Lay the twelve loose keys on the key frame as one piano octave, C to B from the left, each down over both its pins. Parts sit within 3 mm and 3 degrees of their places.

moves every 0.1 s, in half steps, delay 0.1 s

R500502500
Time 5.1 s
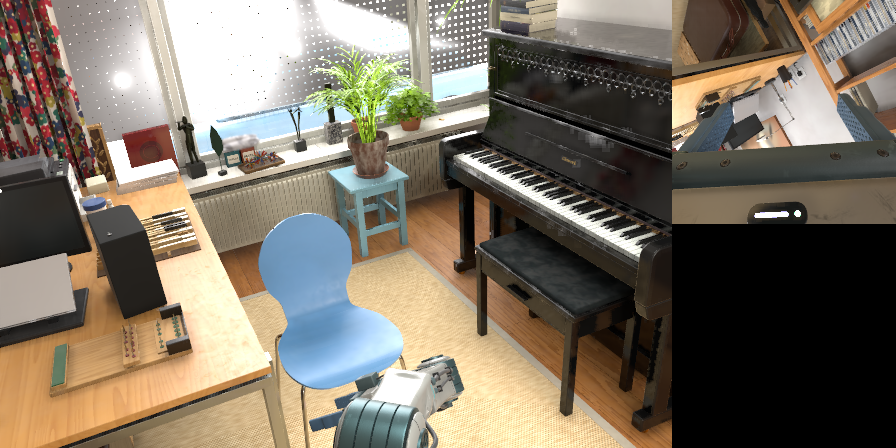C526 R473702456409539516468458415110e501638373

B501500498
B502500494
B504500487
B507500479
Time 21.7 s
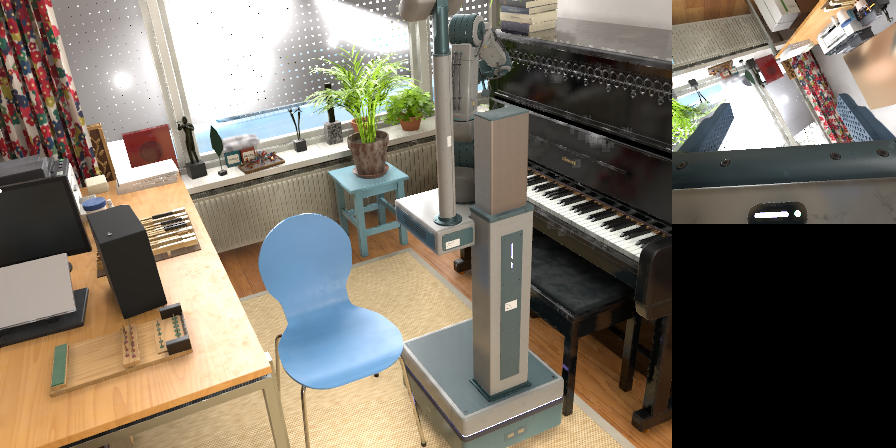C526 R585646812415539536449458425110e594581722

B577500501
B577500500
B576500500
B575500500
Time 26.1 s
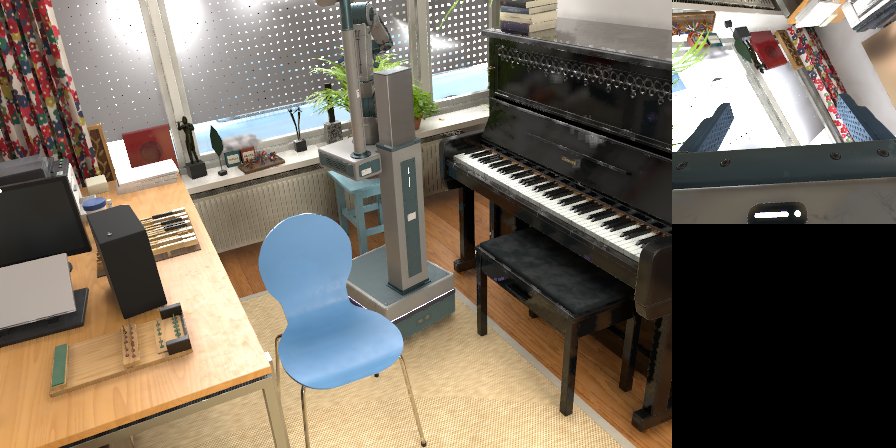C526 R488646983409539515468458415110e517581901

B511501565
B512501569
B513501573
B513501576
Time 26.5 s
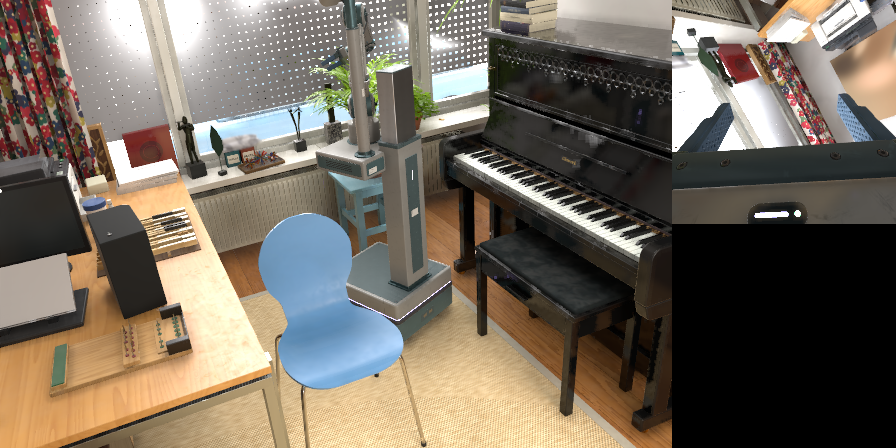C526 R468646979408539499483458411110e510581903

B514501578
B514501581
R498502499 B514501583
B514501585
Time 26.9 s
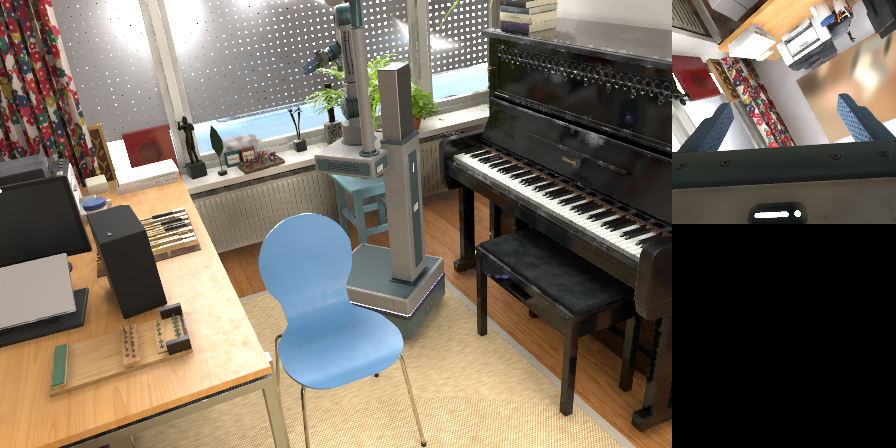C526 R439646967411539475507458410110e501581904

B515501585
B515501586
B515502587
B515502587
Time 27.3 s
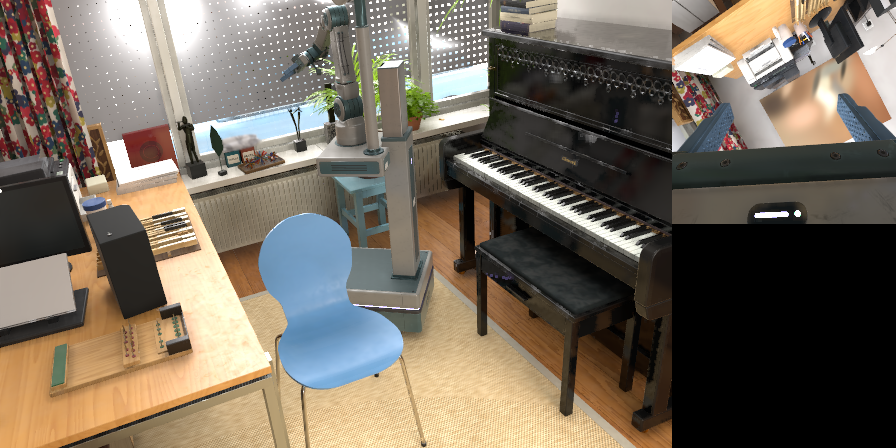C526 R415646947421539453530458414110e491581902

B515502585
B515501583
B514502582
B514502581
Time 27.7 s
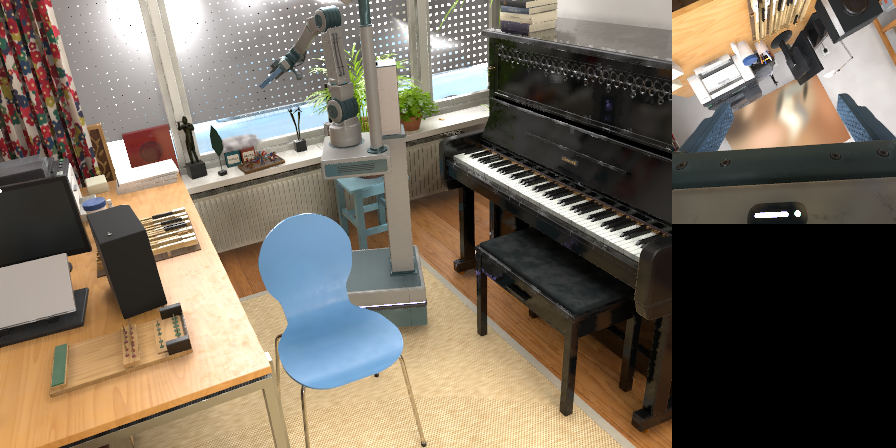C526 R397646923435539434551458425110e482581899

B514501578
B513501574
B512501572
R502502501 B512501570
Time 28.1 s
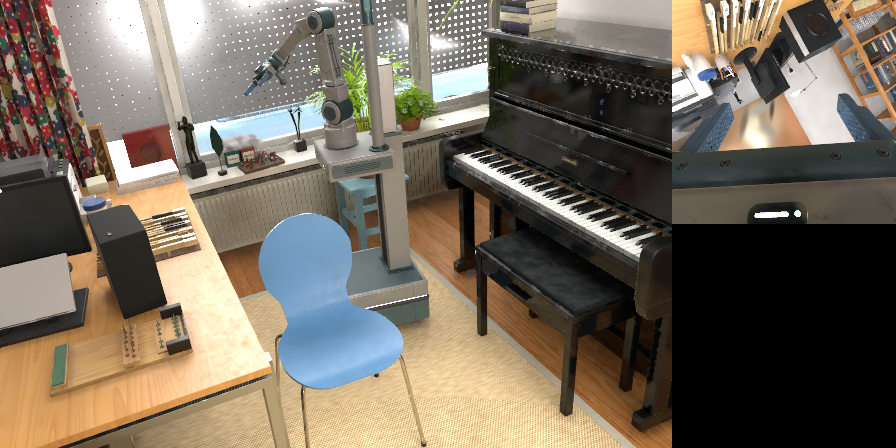C526 R387646897453539421567458439110e475581893

B511501565
B510501561
B510501556
B509501552
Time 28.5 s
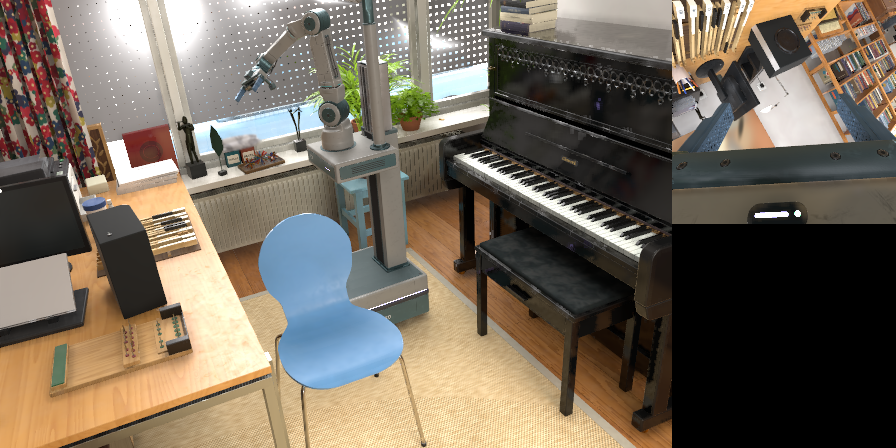C526 R383646874469539413578458453110e470581887

B508501547
B507501542
B506501536
R499502502 B505501531
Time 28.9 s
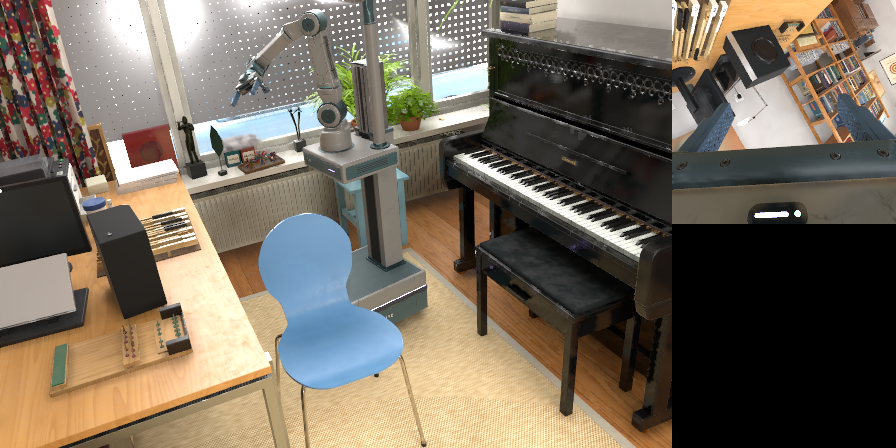C526 R383646858481539410583458464110e467581883

B505501525
B504501519
B502501513
R499502502 B501501508
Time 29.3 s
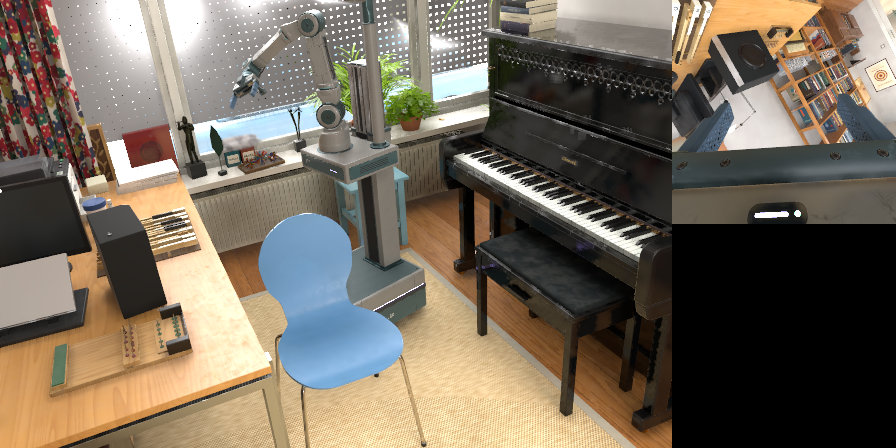C526 R384646850487539409586458470110e466581880

hold
hold
hold
hold
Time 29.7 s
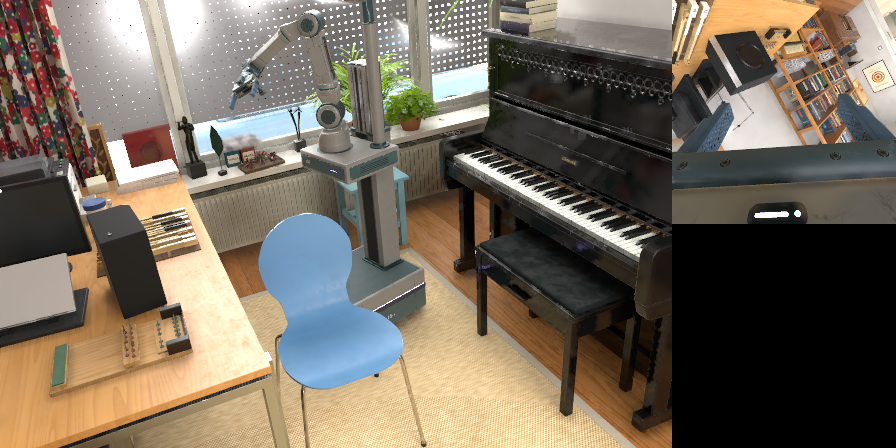C526 R384646849488539409586458471110e465581879

B503500500
B513500501
B527500501
B541500498
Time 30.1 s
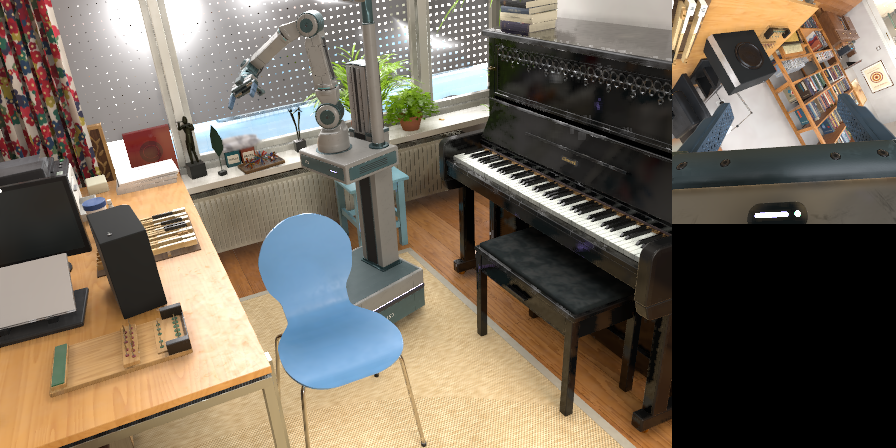C526 R382645846489539408586458472110e464581878

B551499495
B557499496
B559499499
B557499500
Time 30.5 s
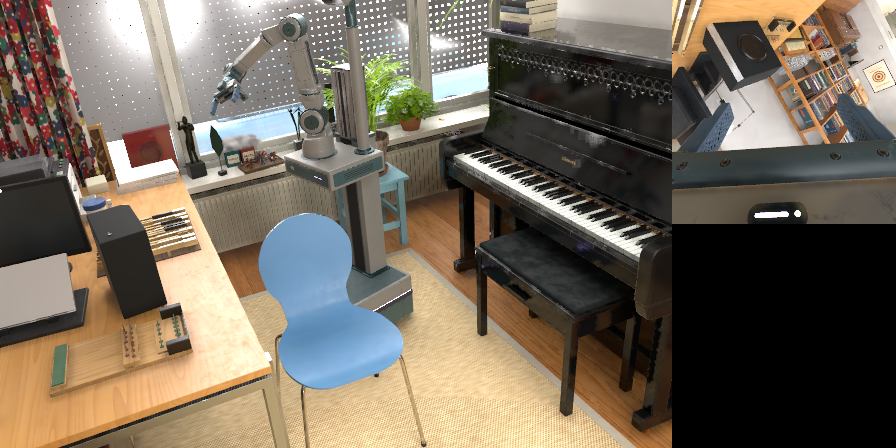C526 R364646831489539408586458472110e447581865

B550499501
B540499501
B526499502
B512499501
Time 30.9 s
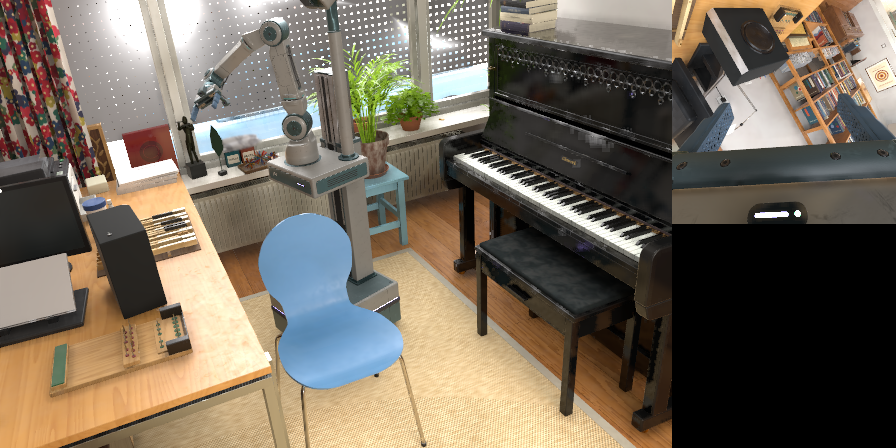C526 R348646818490539408586458472110e430581851

hold
hold
hold
hold
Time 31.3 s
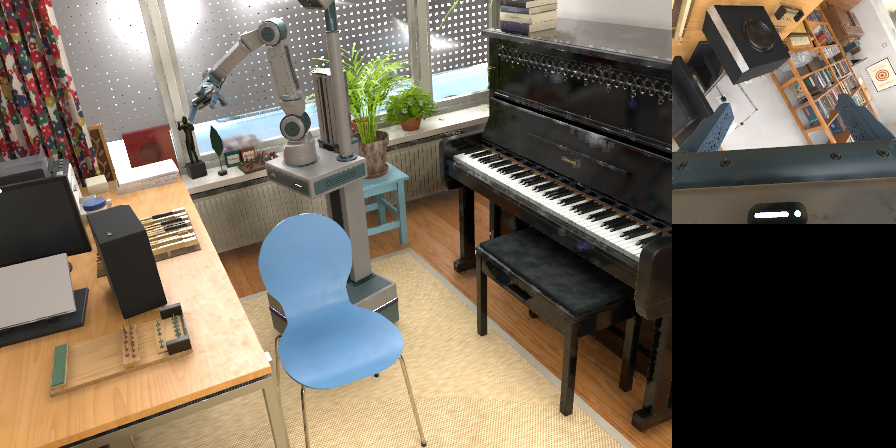C526 R347645818490539408586458472110e428581850

hold
hold
R500504500 B500500500
R494514498506498502500
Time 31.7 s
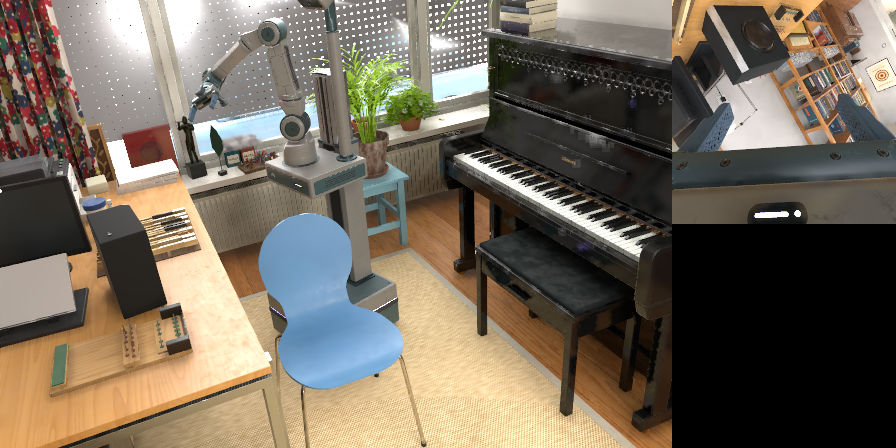C526 R347646818490539408586458473110e428581850

R486536497515492506500
R475560497525486512500
R465584497536478518500
R458604499545470523500
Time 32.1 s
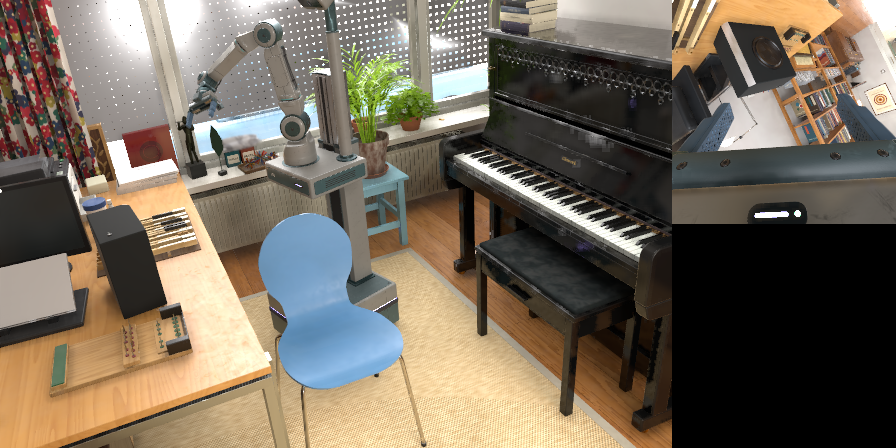C526 R344653817493548413590465473110e423582850

R449620500553460531500
R436632499558448539500
R423636499560438546500e412530467
R412634495560426551500e411538451
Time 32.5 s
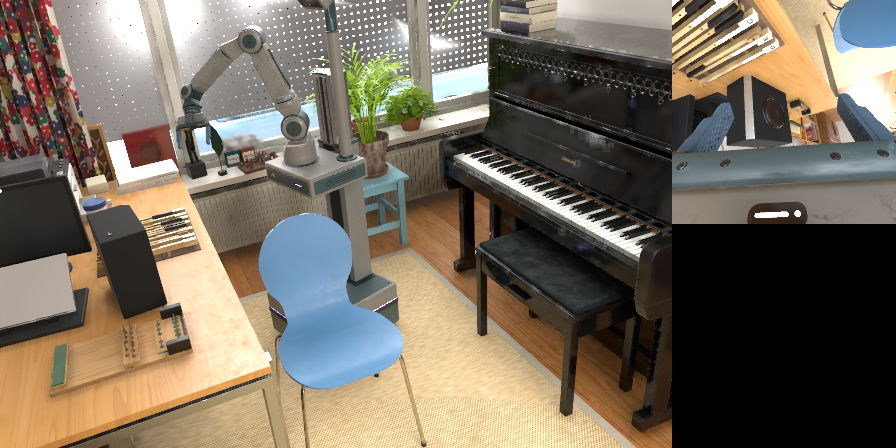C526 R331681817502580440600497501110e407586848

R400626481560416555500
R392616463555410557500
R389604443551404558500
R393592421544402558500
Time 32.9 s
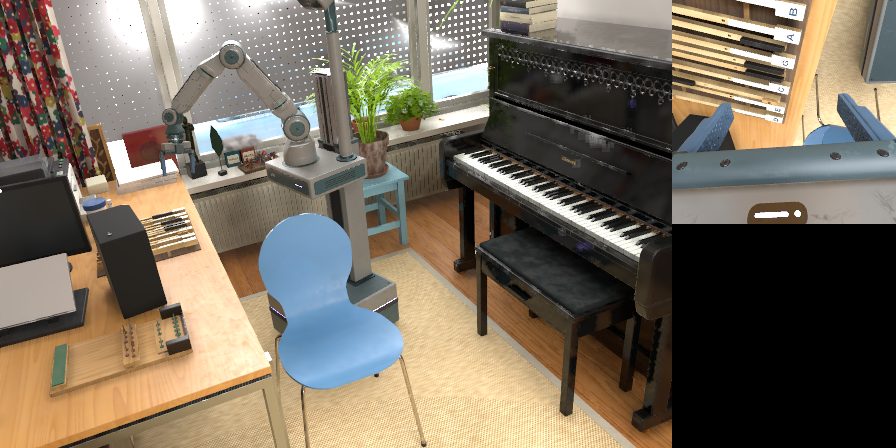C526 R310708811492597477574521564110e386596837

R403578399538404553500
R419566386533410549500
R438556382526418544500
R459546388520428538500
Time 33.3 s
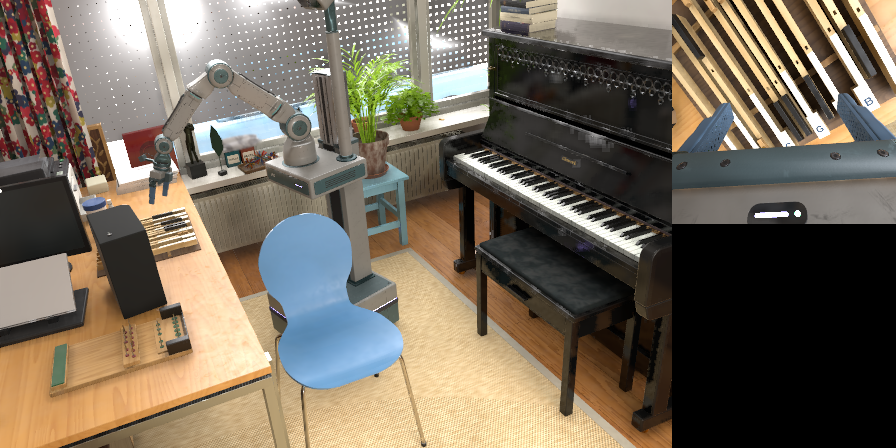C526 R291724789467594489506514599110e374610821

R474536405515442529500
R487526427509458523500
R494516455505476515500
R499508480502490505500
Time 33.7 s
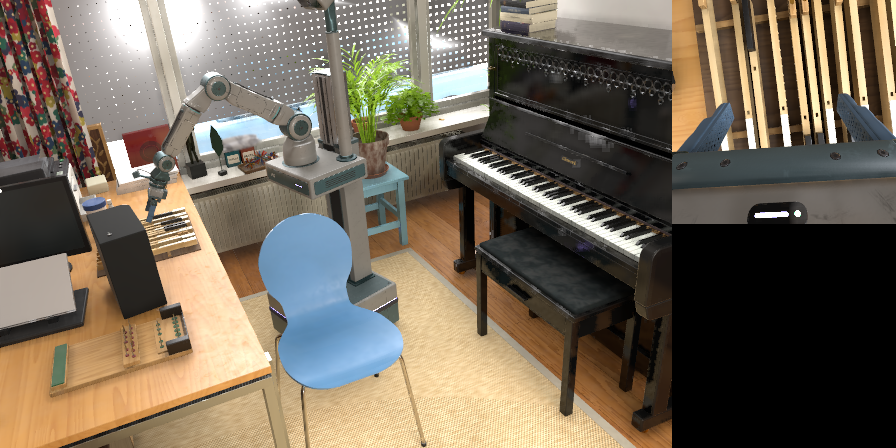C526 R286731771454587482466501594110e370619810

hold
hold
hold
hold
hold
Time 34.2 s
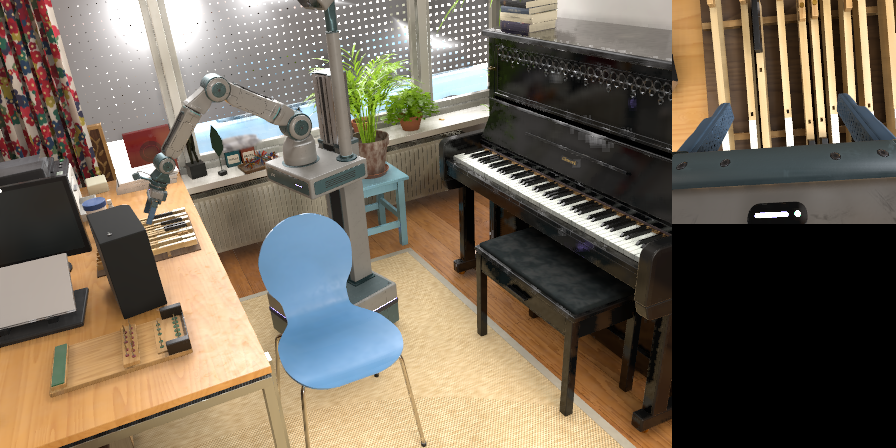C526 R285732769454587482464500593110e370620809

R499502502
R499504502
hold
hold
hold
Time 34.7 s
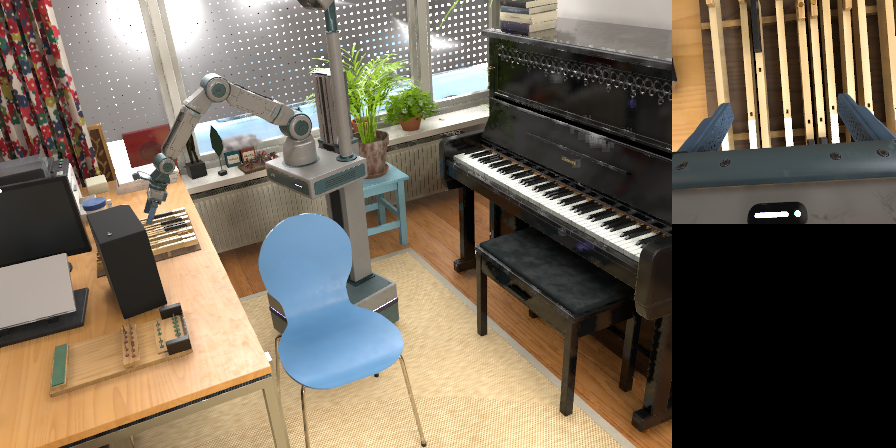C526 R285732770454587482464500593110e370620809

R496508499499500502460
R491516496499500502460
R479530492499500502460
R471540491499500502460
R468546490499500502460
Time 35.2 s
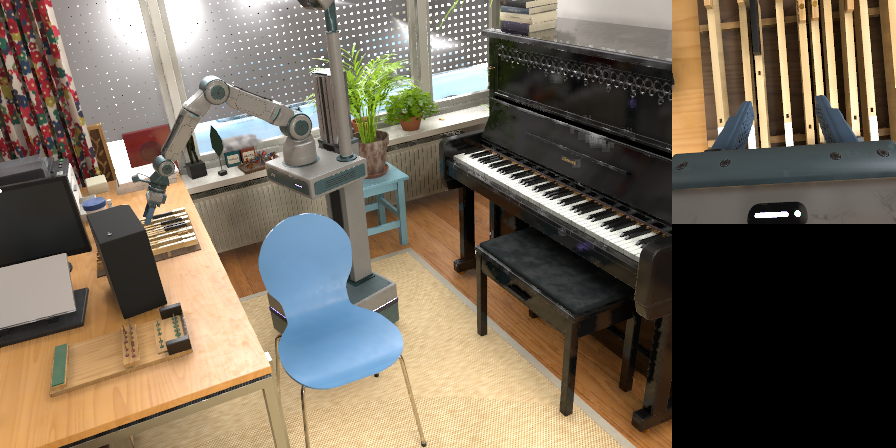C526 R283735769453586482464500593065e368623808

R470542489499500504481
R478532491
R487522495
hold
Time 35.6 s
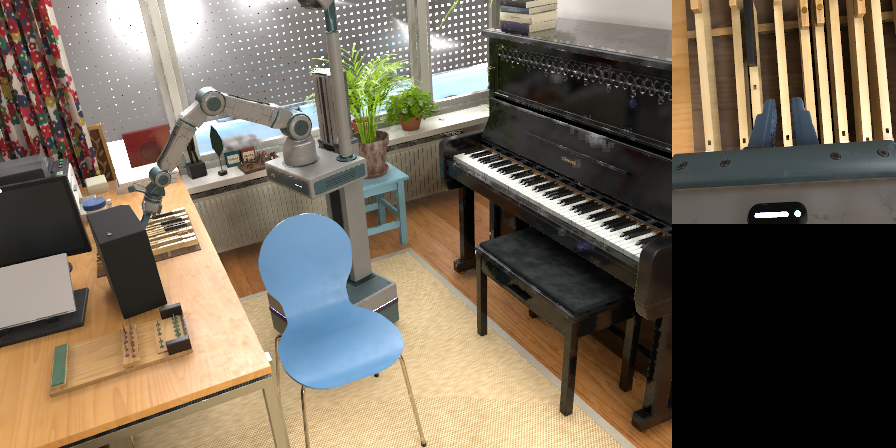C526 R277743767451585481464500593016e363632805

R498504499
hold
hold
R500508500
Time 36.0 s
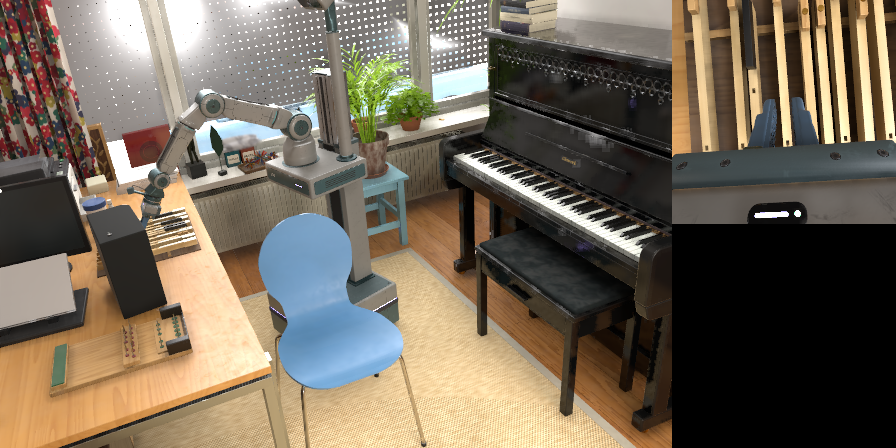C526 R276745766451585481464500593016e362634805

R500514500
R500526500
R502536501498500499500
R502542501
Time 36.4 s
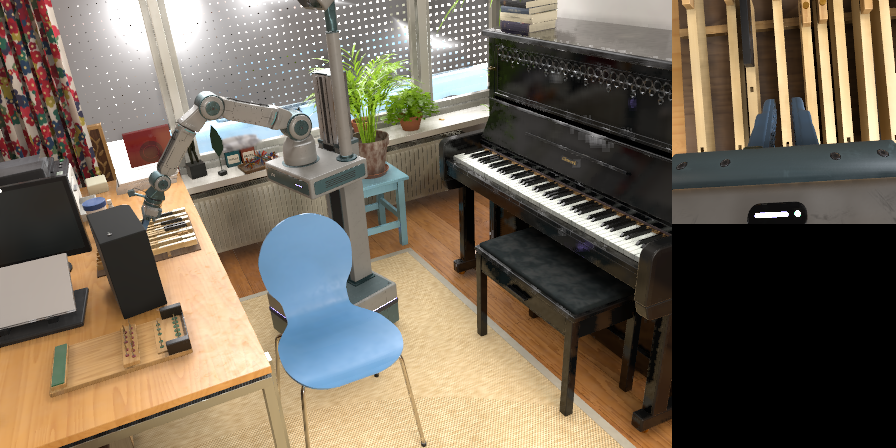C526 R276748766451585481464500593016e361636805

R500538500
R501530498
R499518497
R500510500
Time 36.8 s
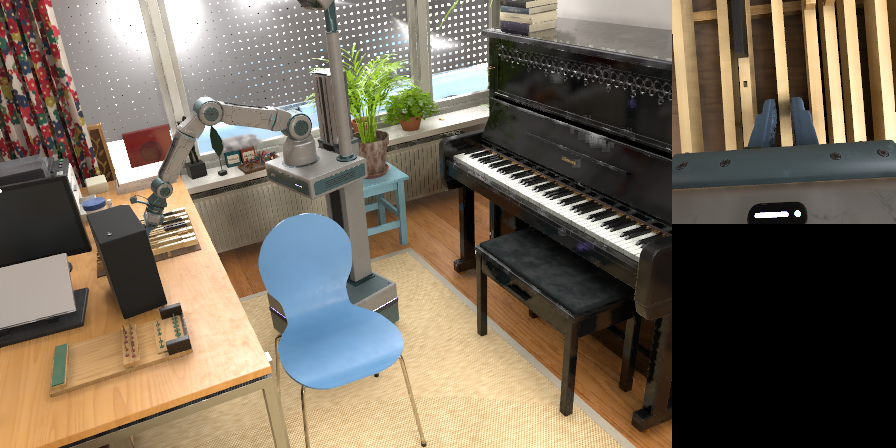C526 R276755766452585480464501593016e359641804

hold
hold
R500500500500500500484
hold
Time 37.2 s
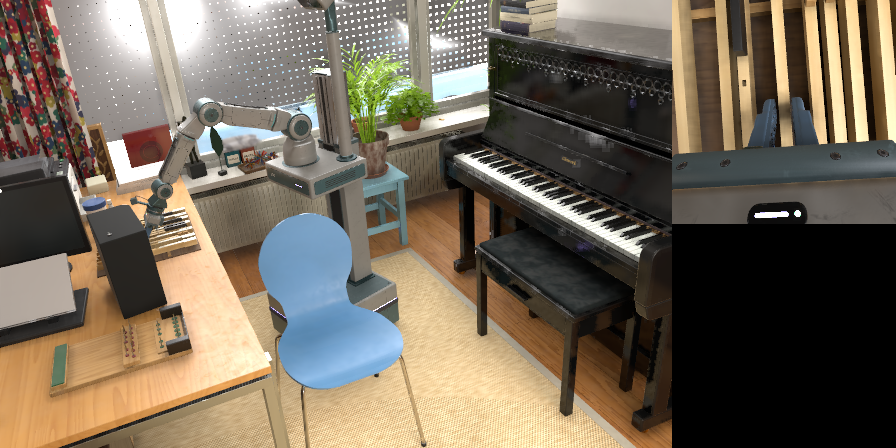C526 R276756766452585480464501593016e359642804

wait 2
R500500500
R500492500
R500480500
R500464500
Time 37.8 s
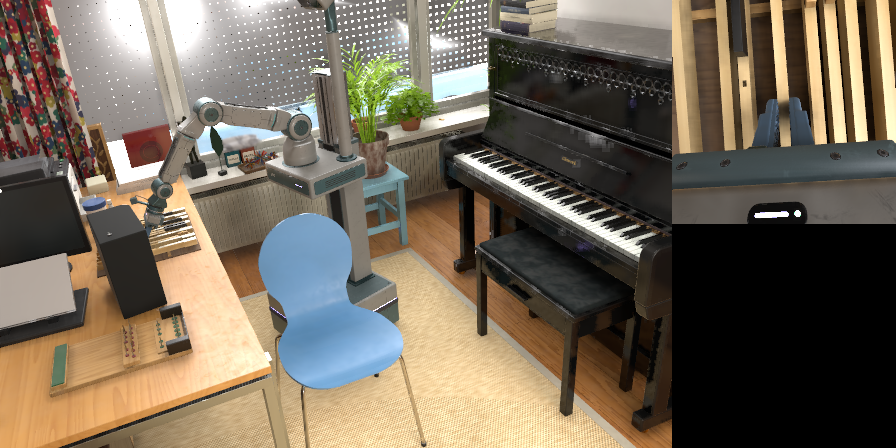C526 R276755766452585480464501593011e359641804

R501454503
R502460501
R500474500
R498488499
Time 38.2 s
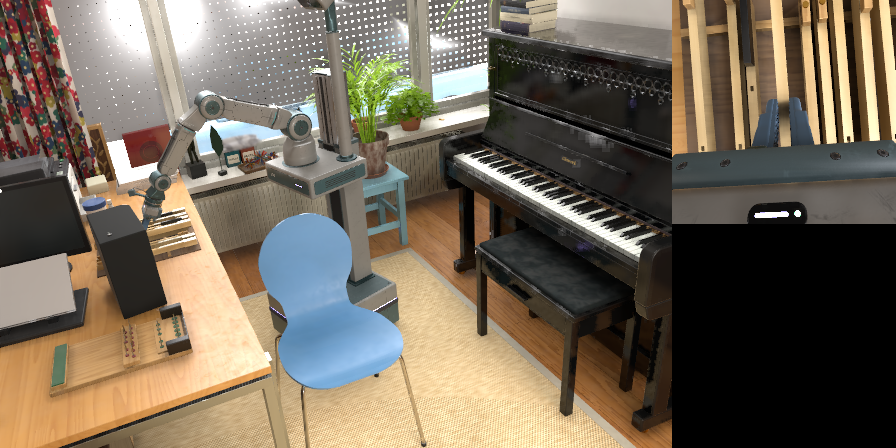C526 R276746767451585480464501593011e362635806

hold
hold
hold
R506492502
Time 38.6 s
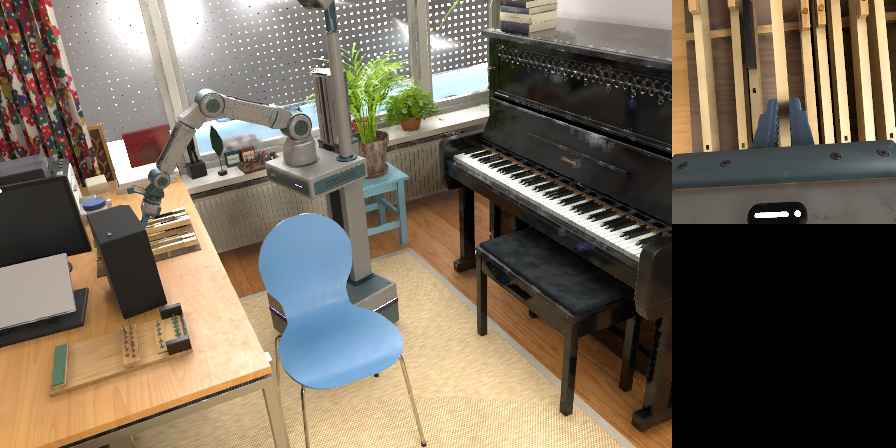C526 R276745766452585480464501593011e362634806

R514482503
R529464502
R547452501
R568442496
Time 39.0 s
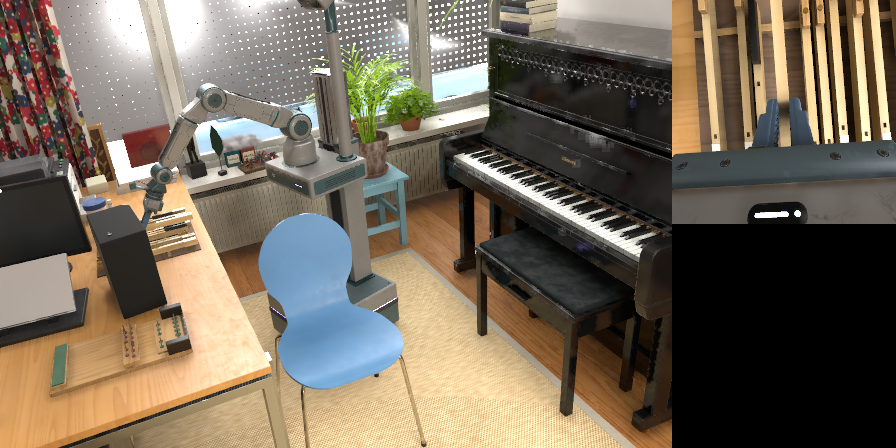C526 R281739767451585480464501593011e365629806

R588440488
R601446481
R609454473501498498500
R612464465501496498500
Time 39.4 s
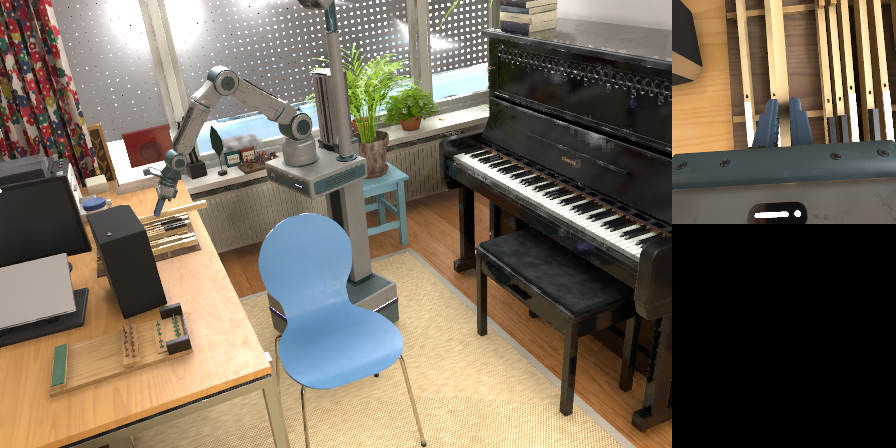C526 R300726764451585480463501593011e380613804

R610470463501496498500
R613476457500494500500
R612482453500492500500
R611486450502492501500
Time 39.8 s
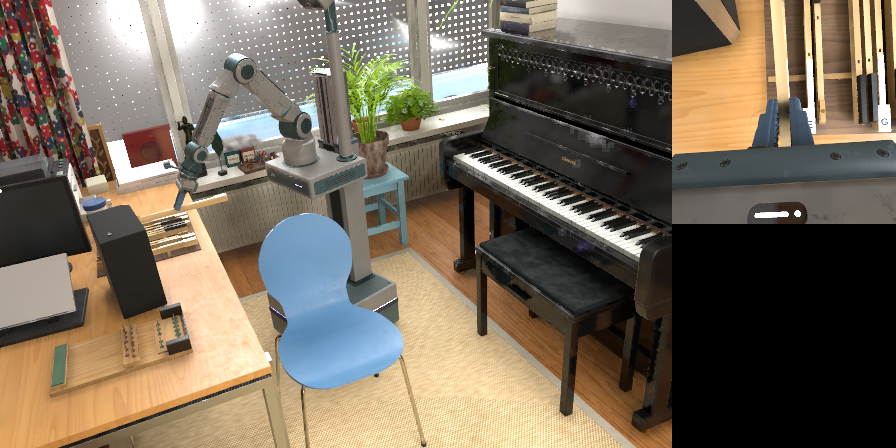C526 R324719755452585478459501591011e399603798

R610490446503490499500
R608494440501488498500
R603500436500484500500
R602504429500482500500
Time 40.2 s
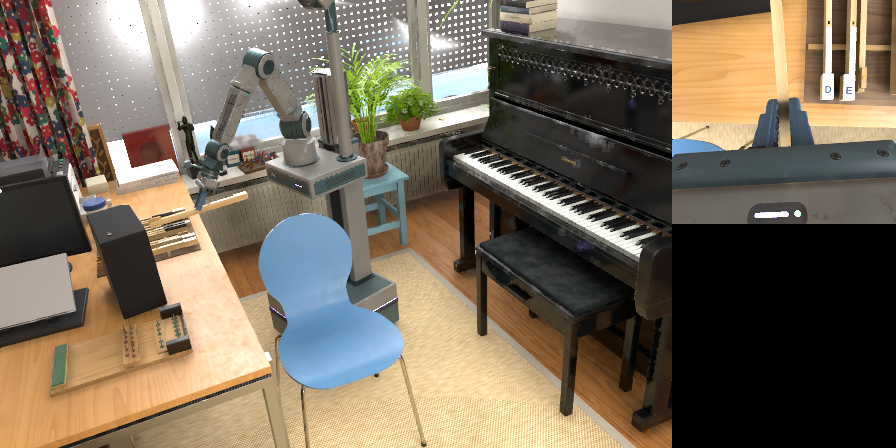C526 R348716743455585474452501588011e418600793

R599508424500480500500
R593514420500476500500
R588518416500476500500
R585520410500478500500
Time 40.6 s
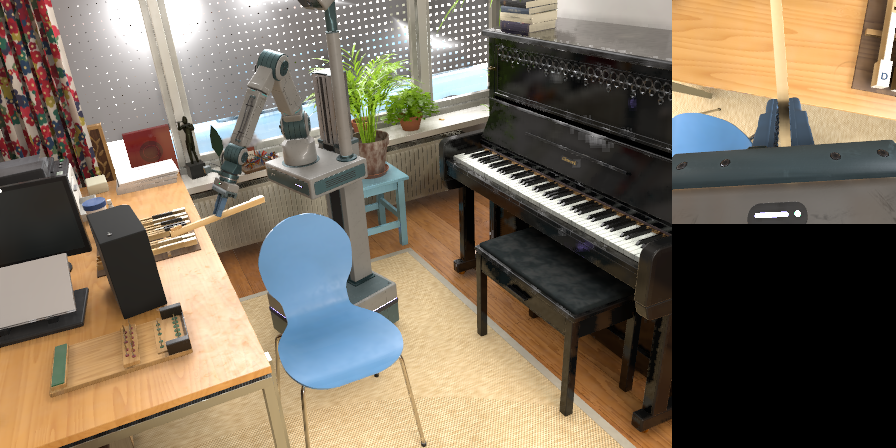C526 R369718726459585468438500579011e431602788

R584522408500480500500
R582524409
R579522410498502499500
R578522412498520499500
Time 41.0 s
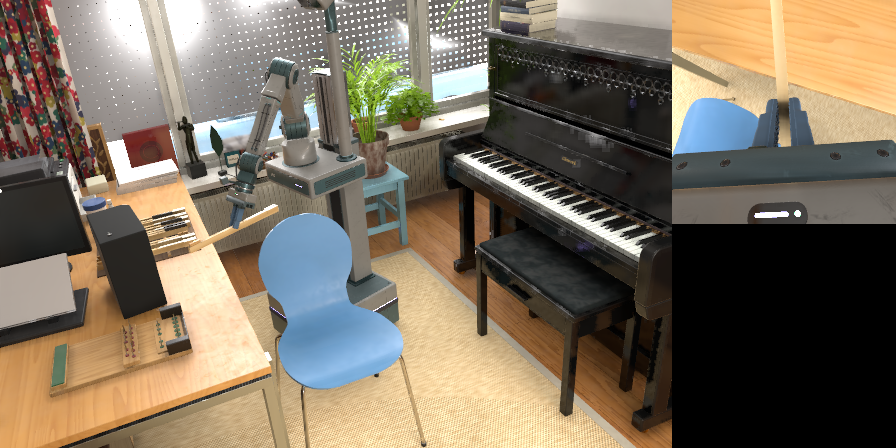C526 R387723706463585464431500572011e440609780

R575524415499534502500e599578452
R573526414499542502500
R571530414499542502500
R569534415500534500500
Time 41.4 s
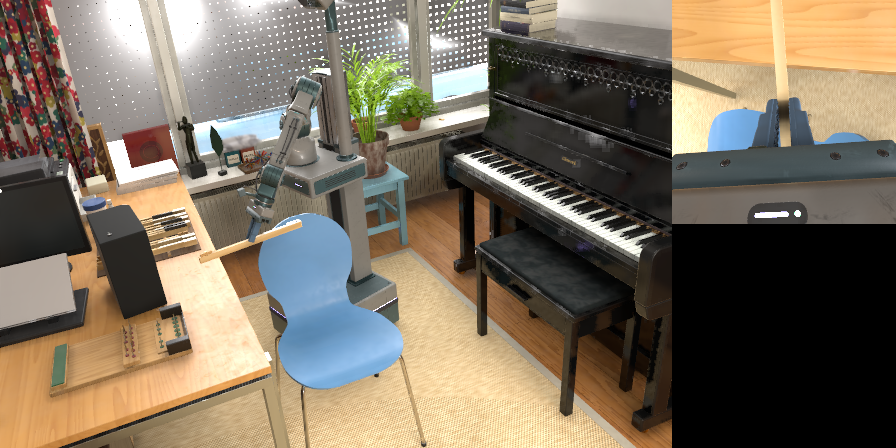C526 R403728687454585475451500587011e460626769

R564536415500526500500
R548534424497514501500
R535530436497504501500
R523520455498500499500
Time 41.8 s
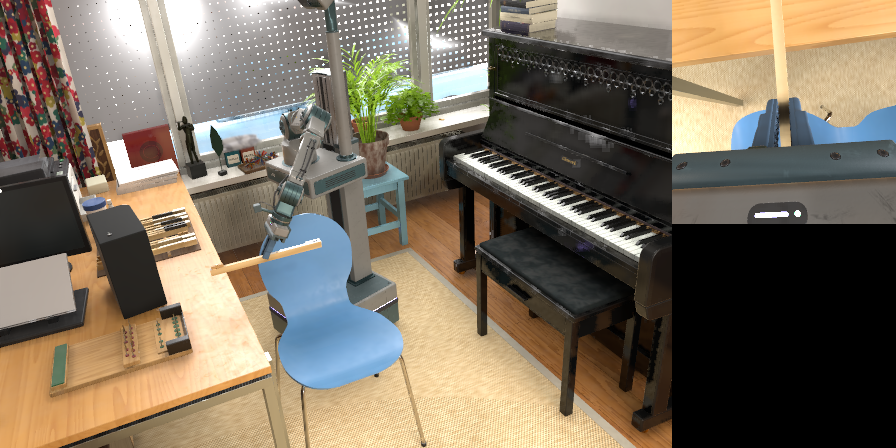C526 R416736670450585483466499594011e465649760

R513512473
R505506487
hold
hold
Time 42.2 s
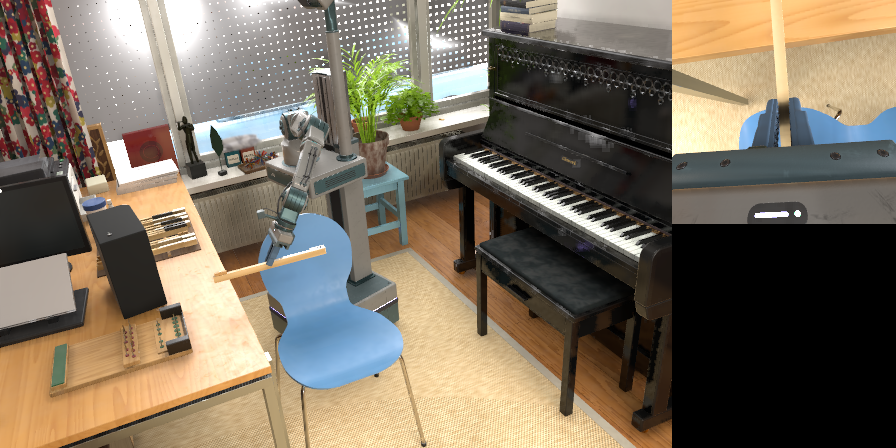C526 R418738665451585482466500594011e462658757

hold
hold
hold
R498502499
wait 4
B504500500
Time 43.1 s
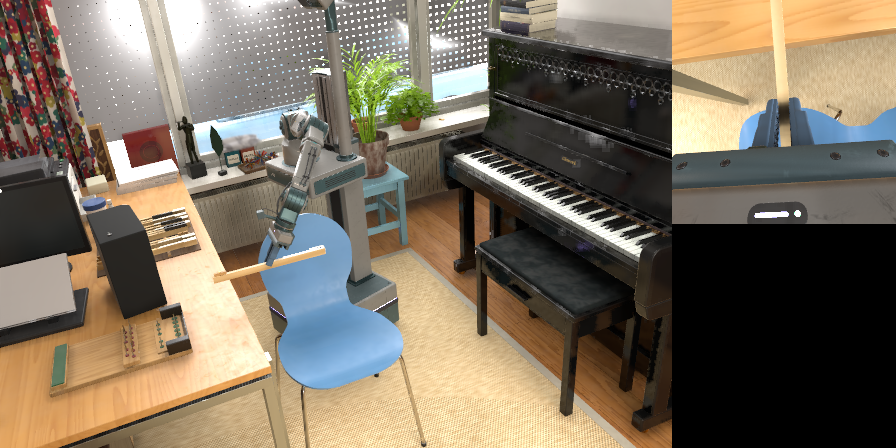C526 R418738665451585482466500594011e462658757

B511500500
B519500500
B527500500
B535500501
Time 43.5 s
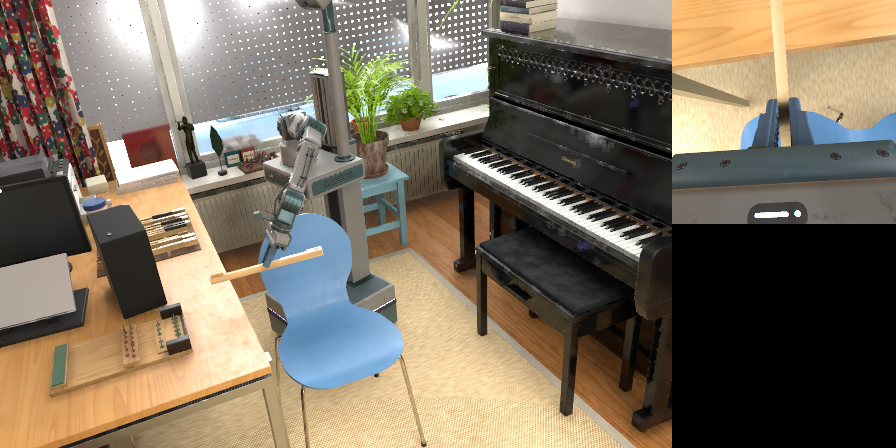C526 R415738662451585482466500594011e458658754

B541500501
B547500502
B553500502
B559500502
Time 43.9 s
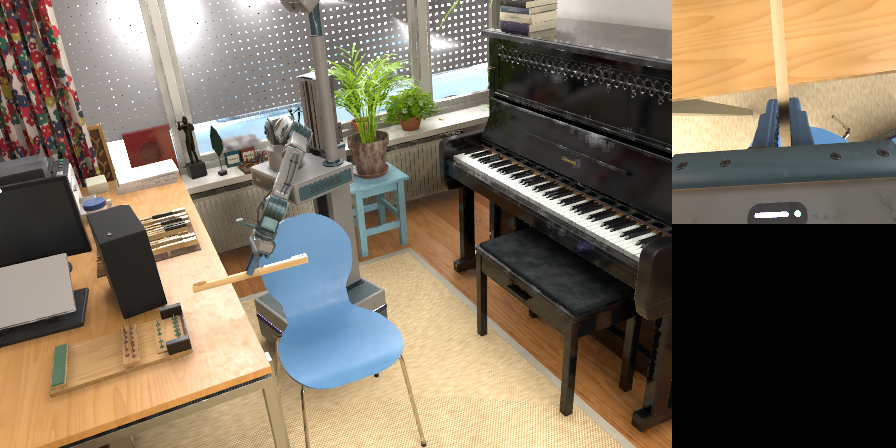C526 R402738651451585482466500594011e445658743

B563500502
B566500502
B568500502
B570500502
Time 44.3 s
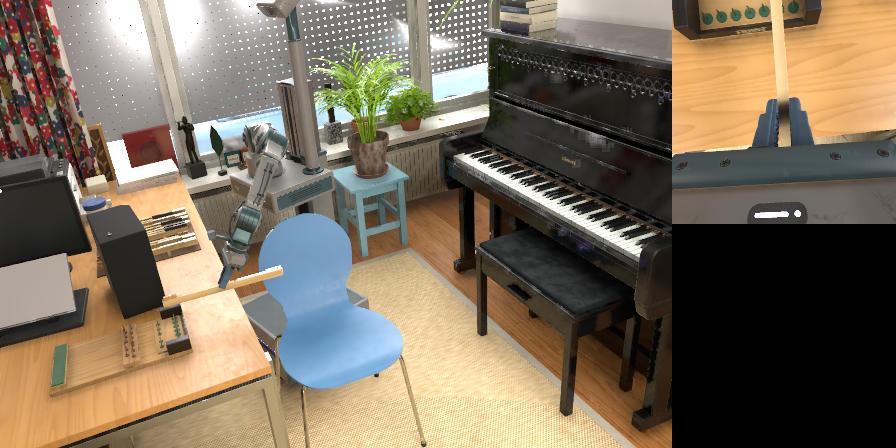C526 R381738634451585482466500594011e424658727

B571500502
B572500502
B571500502
B568500502
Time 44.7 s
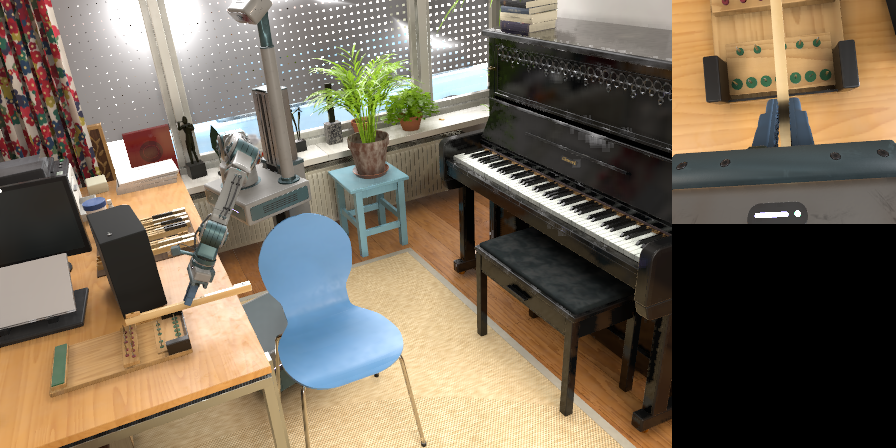C526 R358738615451585482465500594011e401658707

B565500502
B562500502
B558501502
B553501502
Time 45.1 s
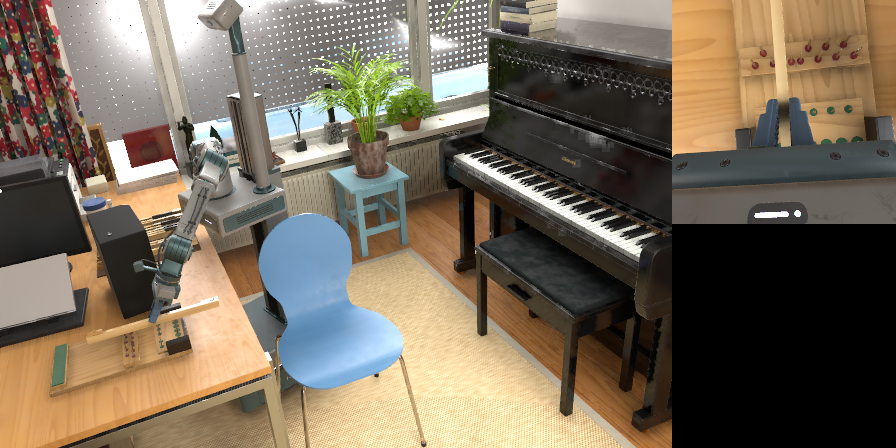C526 R337738597451585481465500594011e379658689

B547500500
B540500499
B533500500
B526500501
